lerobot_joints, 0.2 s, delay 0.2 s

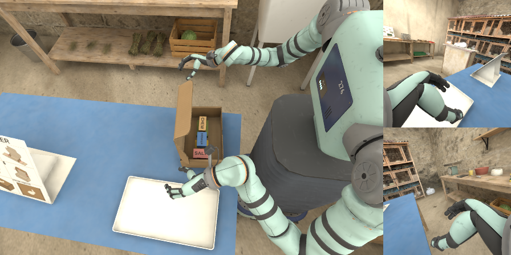R joints 14 27 -16 122 19 -82 128, 516 -213 982, 64 51 -57, 61 -79 -2, 53, tips 13 6 105, 18 72 105, 4 72 105. L joints 10 28 -22 130 13 -97 146, 475 223 982, 73 -37 -57, -44 -90 2, 53, tips 13 -7 104, 18 -72 105, 3 -72 105. Torso joints 300. Base. Camera 357 384 1616, 13 -47 -87, -99 -14 -7
{"right_j1.pos": 13.7, "right_j2.pos": 26.9, "right_j3.pos": -15.6, "right_j4.pos": 122.3, "right_j5.pos": 19.5, "right_j6.pos": -81.7, "right_j7.pos": 127.8, "right_grip.pos": 66, "right_thumb_x.pos": 12.8, "right_thumb_y.pos": 6.2, "right_thumb_z.pos": 104.6, "right_index_x.pos": 17.8, "right_index_y.pos": 72.1, "right_index_z.pos": 105.3, "right_middle_x.pos": 3.6, "right_middle_y.pos": 72.0, "right_middle_z.pos": 105.3, "left_j1.pos": 10.3, "left_j2.pos": 28.0, "left_j3.pos": -21.7, "left_j4.pos": 129.9, "left_j5.pos": 12.7, "left_j6.pos": -96.7, "left_j7.pos": 145.6, "left_grip.pos": 65, "left_thumb_x.pos": 12.8, "left_thumb_y.pos": -6.8, "left_thumb_z.pos": 104.3, "left_index_x.pos": 18.0, "left_index_y.pos": -72.1, "left_index_z.pos": 105.2, "left_middle_x.pos": 3.2, "left_middle_y.pos": -71.7, "left_middle_z.pos": 105.4, "t1.pos": 300.3, "forward.pos": 0.0, "left.pos": 0.0, "turn_left.pos": 0.0}

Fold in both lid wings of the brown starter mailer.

{"right_j1.pos": 13.7, "right_j2.pos": 26.8, "right_j3.pos": -15.6, "right_j4.pos": 122.3, "right_j5.pos": 19.5, "right_j6.pos": -81.8, "right_j7.pos": 127.8, "right_grip.pos": 67, "right_thumb_x.pos": 12.9, "right_thumb_y.pos": 6.3, "right_thumb_z.pos": 104.7, "right_index_x.pos": 18.3, "right_index_y.pos": 71.9, "right_index_z.pos": 105.3, "right_middle_x.pos": 3.8, "right_middle_y.pos": 72.1, "right_middle_z.pos": 105.4, "left_j1.pos": 10.3, "left_j2.pos": 27.8, "left_j3.pos": -21.9, "left_j4.pos": 129.9, "left_j5.pos": 12.4, "left_j6.pos": -96.8, "left_j7.pos": 145.7, "left_grip.pos": 65, "left_thumb_x.pos": 13.1, "left_thumb_y.pos": -6.9, "left_thumb_z.pos": 104.0, "left_index_x.pos": 18.1, "left_index_y.pos": -72.4, "left_index_z.pos": 105.2, "left_middle_x.pos": 3.3, "left_middle_y.pos": -71.9, "left_middle_z.pos": 105.5, "t1.pos": 300.3, "forward.pos": 0.1, "left.pos": 0.0, "turn_left.pos": 0.0}
